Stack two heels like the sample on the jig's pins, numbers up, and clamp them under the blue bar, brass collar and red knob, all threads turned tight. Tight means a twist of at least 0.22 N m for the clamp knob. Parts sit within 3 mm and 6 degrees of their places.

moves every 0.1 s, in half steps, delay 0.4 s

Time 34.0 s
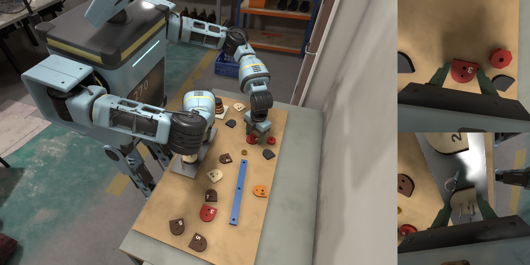C547 R495703429500600500407499536059e487619358 L557708430500600500559500419065e535627499

R500492500 L500492500
R499478498500502500500 L498480501500498500500
R492450491500510500500 L491454500500490500500
R486428478500524500500 L479430500500480500500
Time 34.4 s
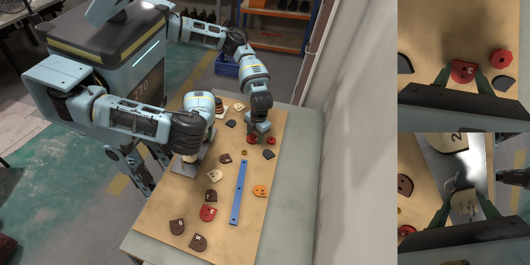C547 R495703429499600500407499536069e487619358 L557709430500600500559500419054e535627499

R473418451500550500500 L454416500500456500500e507456524
R460424429500572500496 L429418501501432502500e505464525
R458446418500584500500 L418436500501420502500e501488522
R465474417500586500500 L416460501501418502500
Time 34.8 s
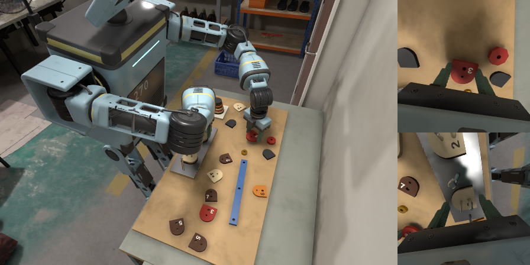C547 R494698429499600500408499539069e487616356 L556704430500600500561500421054e535625500

R472490417498586501500 L414480502501416502500
R479496418498588501500e445496423 L415490500500414500500
R482500416501590502500e438498422 L410498500500412500500
R489500415500588500500e433500425 L411500502500412500500
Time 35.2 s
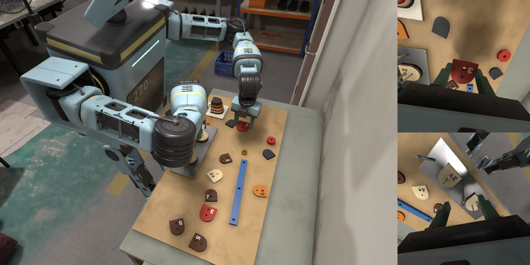C547 R486682413500600501443500582065e482607341 L540686430501600500592499461054e536618505

R494500416500588500500e430504434 L411502502499414503500
R504498417500590500500e427502440 L414500502498414501500
R511500418500590500500e427502447 L414502502500412500500
R518500414500592500500e429500455 L418500500501416502500
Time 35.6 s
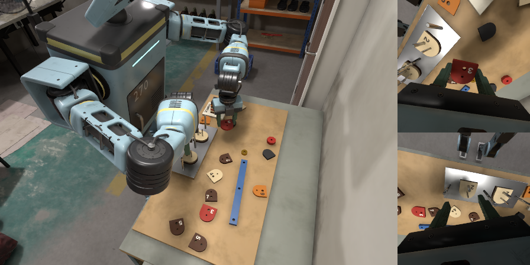C547 R482681397500600501497499600065e470607323 L524684430501600500599499516054e536621505

R524502413500594500500 L428500499501428502500
R532510411501598502500 L453504501500450500500
R541518410500598500500 L479506500500476500500
R551540412500598500500 L493514499
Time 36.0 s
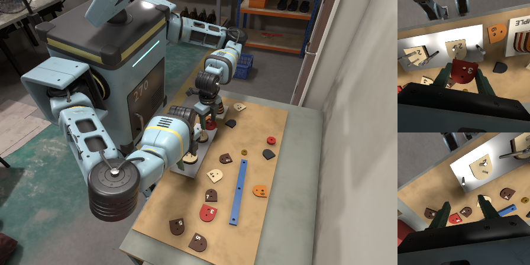C547 R482681379501600500560499580065e454608310 L505685430501600500569499572054e535628501

R555562418500592500500e492524498 L498518501500498500500
R548574434500574500500 L500514500
R537570452500552500500
R523550476499528498500
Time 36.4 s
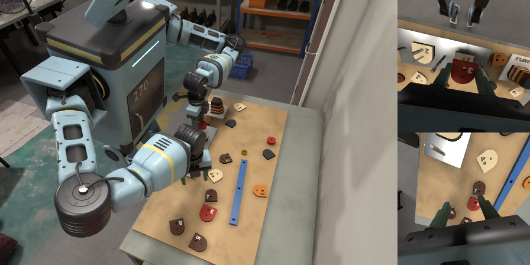C547 R490684358500600500599500511065e441609303 L494686430501600501538499593054e533634496

R508528493499510498500
R501512502
R500504500
R500500500
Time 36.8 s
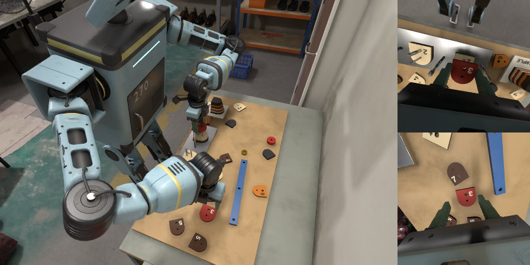C547 R500699344499600500593501462065e440615303 L494688430501600501537499593054e532635496

hold
hold
L503504501
L504508500
L502508499499500503500
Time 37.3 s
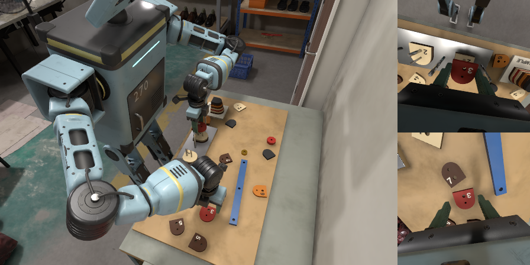C547 R500701344500600500592500460065e441617304 L494688430501600500537499593054e532635496

L500508500
L500508500
L502508499
L500506500
L500506500
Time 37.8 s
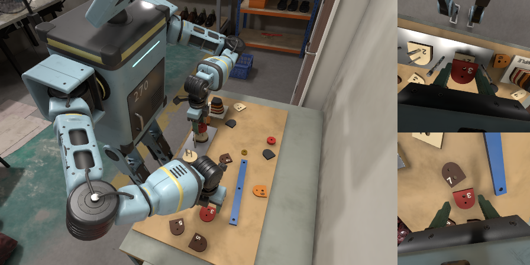C547 R500701344500600500592500461065e441617304 L494689430500600500537500593054e532636497

hold
hold
hold
R500506500 L500506500e501496497
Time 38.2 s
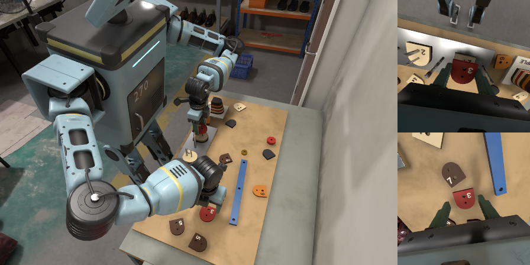C547 R500701344500600500592500461065e441617304 L495691430500600500537500593054e532637497

R501514497 L498514501e499500498
R500526496 L500526500501500497500e495510498
R500534496 L500534500e491516500
R499532498 L497534499e492516502
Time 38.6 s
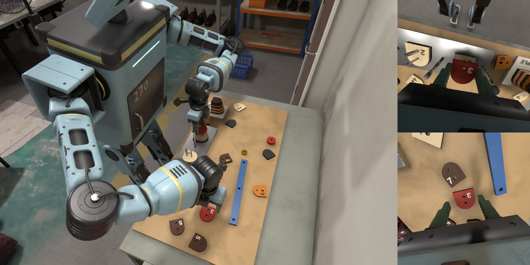C547 R500701344500600500592500461065e441617304 L495692430500600500537500593054e532637498

R500526500 L499528498e495512503
R500516500 L500516500
R500506500500500500480 L500506500500500500512
L500502500
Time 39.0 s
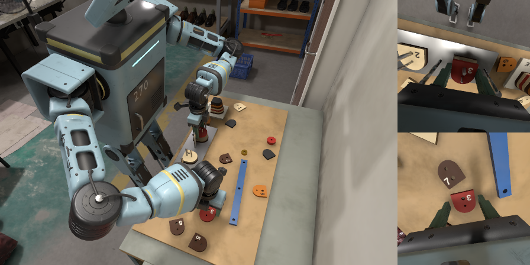C547 R500707344500600500592500461065e441619304 L495698430501600501537499593054e531638497

R500500500
hold
L500498500
R500490500 L500490500
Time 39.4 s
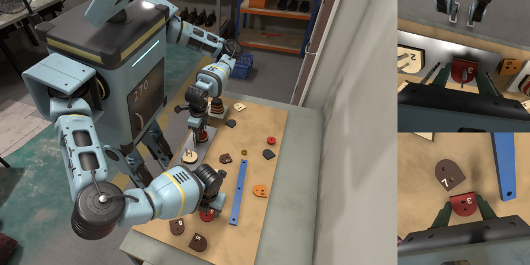C547 R500710344500600500592500461055e442621305 L495701430501600501537499593063e530640497

R499476503500498500500 L500478500
R494448515500488500500 L501452502
R489422534498472501500 L501428502500498500500
R477406570498446501500 L506414506500496500500
R466406602500420500500e530454508 L514416517500492500500
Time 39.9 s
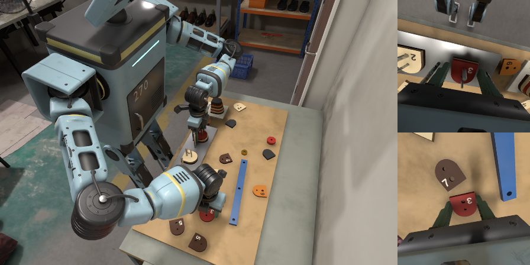C547 R500709344500600500592500461054e442621305 L494700430501600501537499593066e530640497

R461422618500406500500 L538436543500478500500
R460444624499402503500 L562460566501464502500e503462595
R461470626499402503500 L577480583501456502500e490466620
R461490626501402502500 L583494591500450500500e474472629
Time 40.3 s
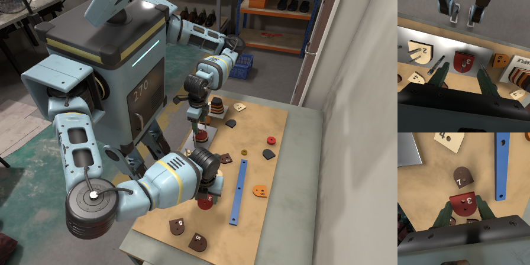C547 R497694352500600500598500482054e442614304 L495686431501600500536499593066e533634497

R461502618501408502500 L585502590500450500500
R464506607500416500500 L586506592500450500500
R475520574500442500500 L585522590500450500500
R486534540501468502500 L586542592500450500500
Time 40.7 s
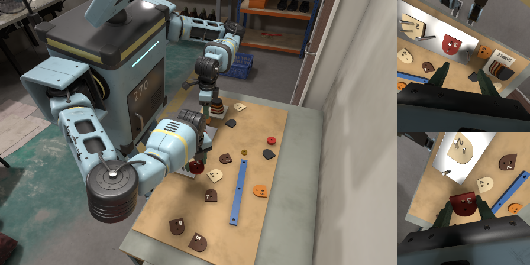C547 R490682374500600500590500544054e455608311 L504676441501600500517500598066e533626515

R496534514501488502500 L585562590500450500500
R501526502 L582574585502452499500
R500516500 L566578568502462499500
L546572550499474498500e486506515
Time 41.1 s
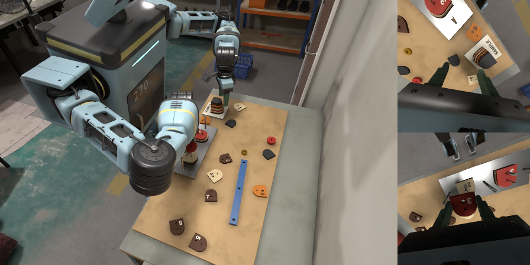C547 R482683400500600499542501591054e471610325 L525678463500600500475500597066e524622540

L524552526499486498500
L509528508
hold
L499502498
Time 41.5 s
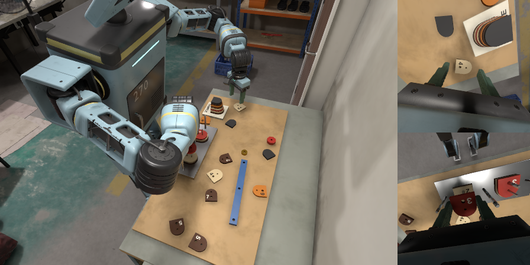C547 R481689402499600500537501593054e473614327 L541690480500600500446500584066e515622552

hold
hold
hold
R500504500502500499500
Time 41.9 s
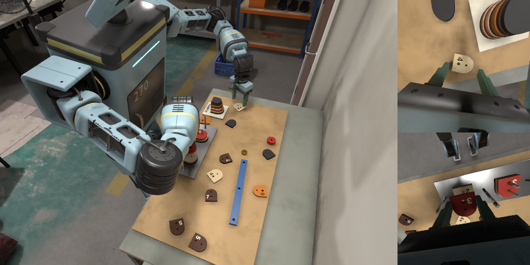C547 R481689402499600500537501593054e473614327 L545700485501600500439500579066e514623552

R500506500
R500508500
R500508500
R500508500
R500506500
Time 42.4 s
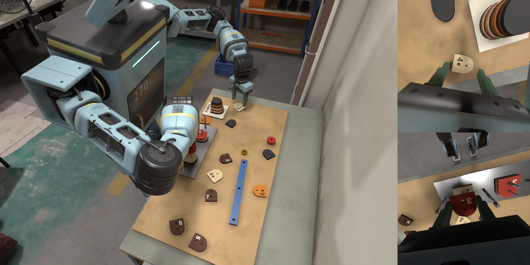C547 R481689402499600500537500593054e473615327 L545700485501600500439500579066e514623552

R500506500
R500506500
R500504500
R500502500
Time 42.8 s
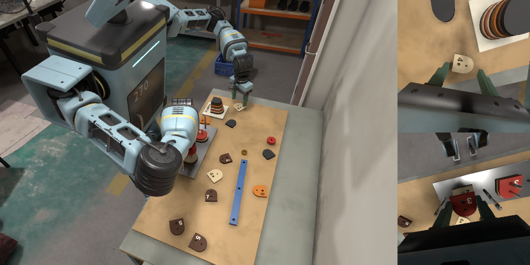C547 R481691402500600500537500593054e472616327 L545700485501600500439500579066e514623552

hold
hold
R500506500e501496502 L500506500
R500514500 L503514501
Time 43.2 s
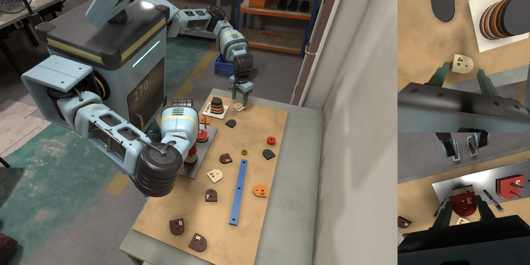C547 R481692402500600500537500593054e472616327 L545700485501600500439500579066e514623552

R500526500 L504526503
R498536501501502502500 L504536503499500503500
R500534500 L503534501
R500528500500500500500 L501526502500500500500
R500516500 L500516500
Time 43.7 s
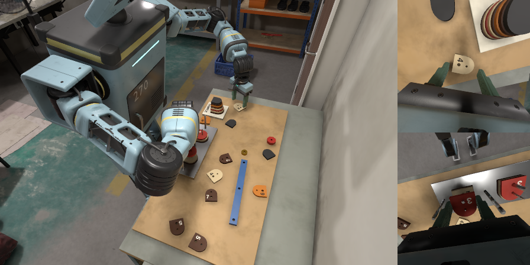C547 R481693402500600500537500593054e472616328 L545701485501600500439500579066e514624552

R498506501500500500510 L500506500500500500480
L500502500
hold
hold
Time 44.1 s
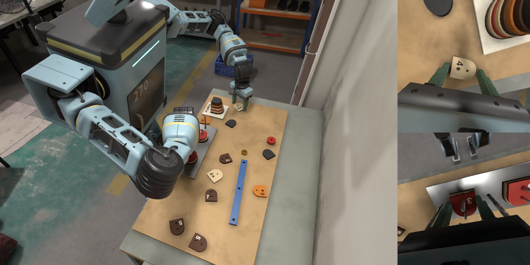C547 R481701402499600501537500593054e472621328 L546708485500600500439500579066e515627550

L498500501
R502492499 L498492501
R502478499 L500478500500502500500
R500452500 L500448496500506500500
R499428498 L491422489500514500500
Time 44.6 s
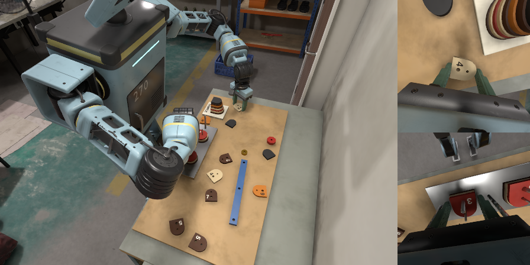C547 R481701402499600501537500593064e472622329 L546709485500600500439500579055e515627550

R500416491500504500500 L474408471500538500500
R501414481500512500500 L456406451500564500500
R506432449500530500500 L443424436500584500500e528482473
R511456413500548500500 L436444428500596500500e536490459
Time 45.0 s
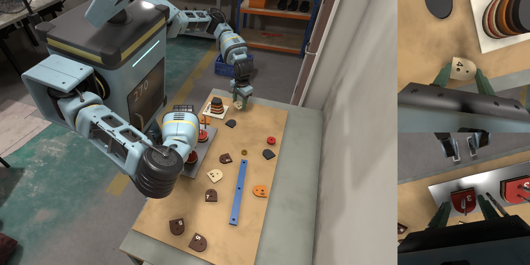C547 R481696402499600501538500593064e472619328 L546703485500600500441500581055e514625551

R515480388500560500500 L434470427501600502500e540504445
R516494381500566500500 L434490427501598502500e541514438
R516500378500570500500 L434500427500598500500e540516429
R515502377498570501500 L435500426498600501500e538514421
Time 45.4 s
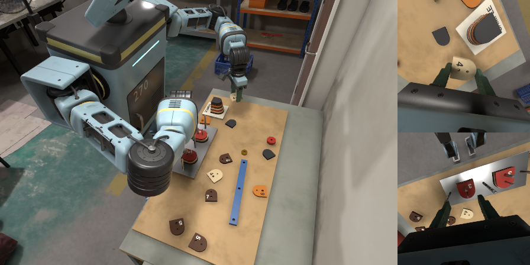C547 R481679396500600501547499588064e468608321 L537685476500600500480501598055e517620549

R517502376498570501500 L435500426498600501500e536514413
R517508376500570500500 L434500427500598500500e534512405
R517528376500572500500 L433500425500600500500e530510398
R515548377500570500500 L435498426498598501500e522504396
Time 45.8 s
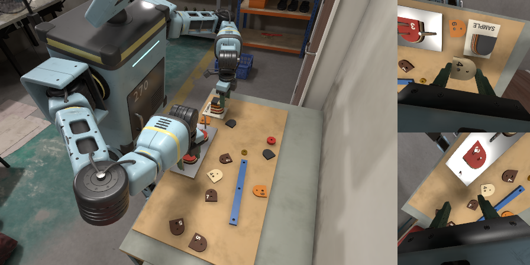C547 R484676375500600501579499561064e447605305 L525681462500600501544500590055e526622536

R515568377498570501500 L438502431498594501500
R515578384498566501500 L445504439500584500500
R512578408499552498500e496522500 L462518457500558500500
R509570435499536498500 L480532477498532501500
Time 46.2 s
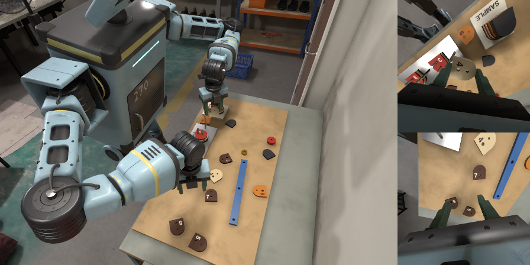C547 R488679345500600501600500506064e428606299 L509681443500600501596500527055e533624516

R507548468497518499500 L492534493498512501500
R504526491497506499500 L497526499
R502510499 L498514501
R499504503500500500500
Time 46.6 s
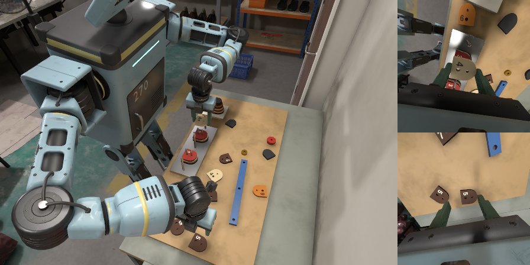C547 R491695320499600501591501460064e423611298 L497682430500600501595500468055e535626497

L500500500
R501500502
hold
R500500500
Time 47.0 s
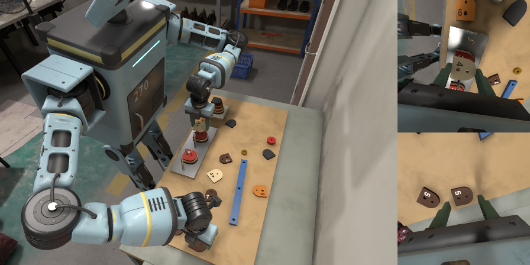C547 R492702316500600500588500452064e424614298 L496688430500600501593500463055e534629496

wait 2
L502502499
L501506497501500497500
L501508497
L500508500
L501508502
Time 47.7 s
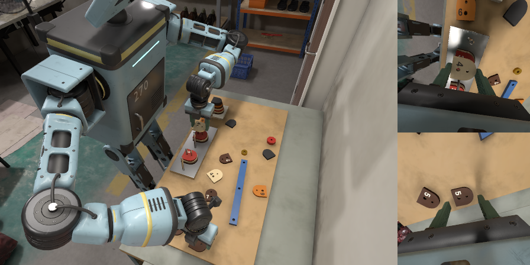C547 R492702316500600500588500452064e424614298 L496688430500600501593500463055e534629496

L500508500
L500506500
L500506500
L500506500
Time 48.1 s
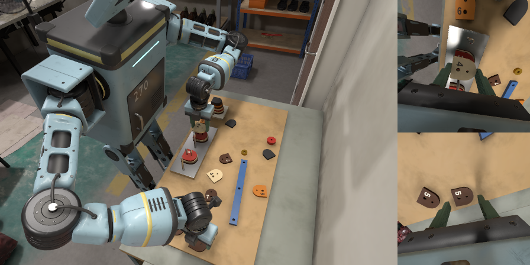C547 R492702316500600500588500452064e424614298 L496690429501600501593499463055e534630495

hold
hold
hold
R500506500 L500504500
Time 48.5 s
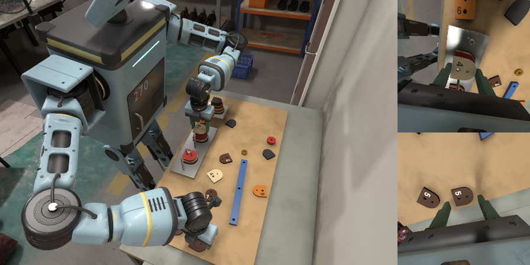C547 R492702316500600500588500452064e424614298 L496691429501600501593499463055e534631495

R500512500 L500510500
R499524503 L500520500
R501530502 L500526500
R500530500 L500526500
R499524498 L500520500
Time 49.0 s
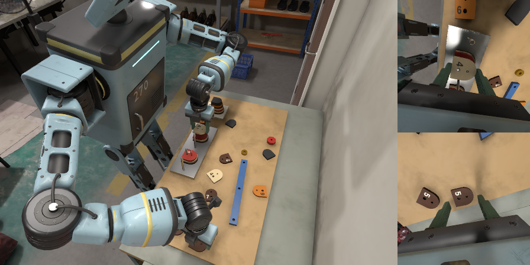C547 R492702316500600500588500452064e425614298 L496692429501600501593499463055e534631495

R500514500 L500512500
R500506500500500500480 L500506500502498499510
hold
L500500500500500500500
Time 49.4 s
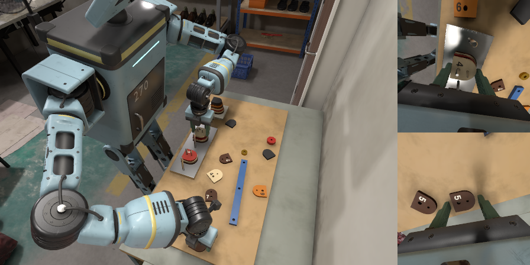C547 R492709317500600500588500452064e426616299 L496697429501600501593499463055e533634496

hold
R500498500 L500498500
R500492500 L500492500
R501478502 L500480500
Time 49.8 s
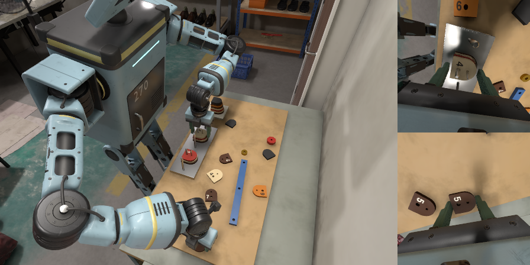C547 R491710316500600500588500452053e427617299 L496699429502600502593499464065e533635495

R501450513 L504458503
R501424534500498500500 L511436508500496500500e513458507
R500408569 L531430522500486500500
R501404603500496500500e517464502 L554440539500476500500
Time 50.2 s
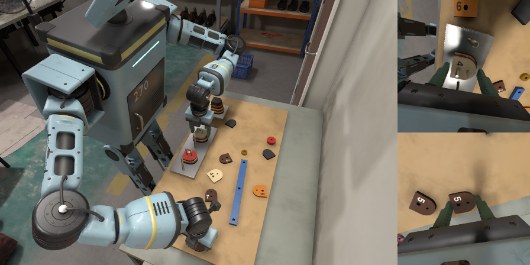C547 R491709316500600500588500452053e426617299 L496698429502600501593499464065e533634495

R501402621e538464506 L579462554500466500500
R503406627501496502500e553466513 L594484564500460500500
R502426630501496502500e569474521 L598500569498458501500
R504440629500496500500e584476531 L599502566498458501500
